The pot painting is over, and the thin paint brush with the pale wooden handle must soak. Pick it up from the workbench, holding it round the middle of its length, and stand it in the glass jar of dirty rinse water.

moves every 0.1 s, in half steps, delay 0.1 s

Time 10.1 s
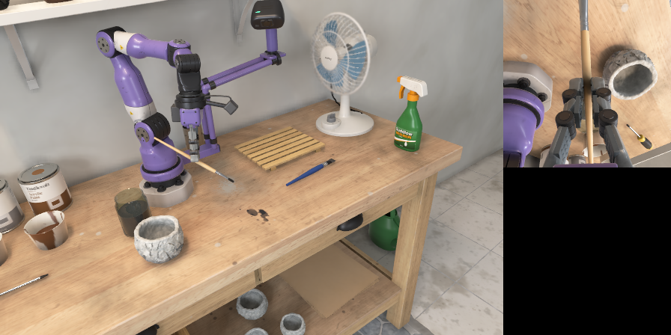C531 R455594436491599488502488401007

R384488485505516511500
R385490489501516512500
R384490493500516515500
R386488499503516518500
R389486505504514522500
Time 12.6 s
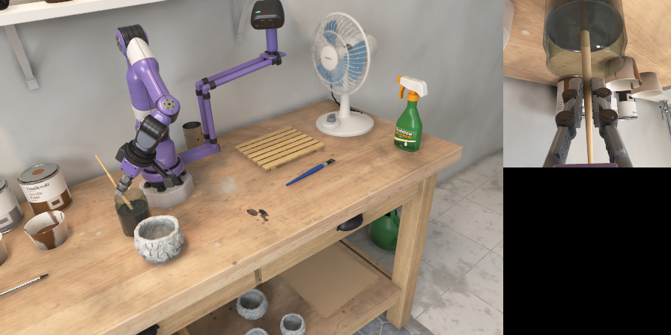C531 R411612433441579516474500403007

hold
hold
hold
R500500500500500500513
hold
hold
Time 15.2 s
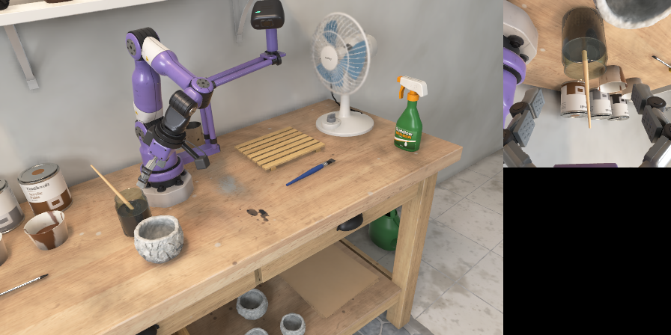C531 R432600426446583511475497403082

hold
hold
hold
hold
hold
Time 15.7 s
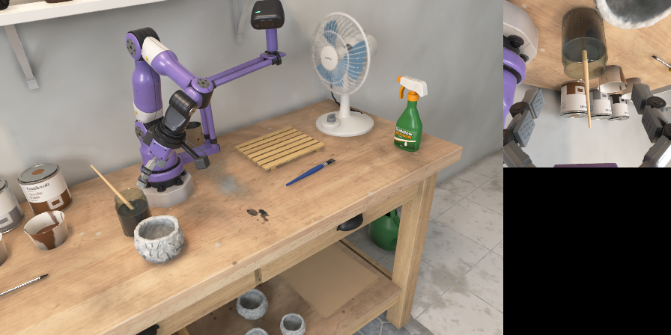C531 R432600426446583511475497403082

done
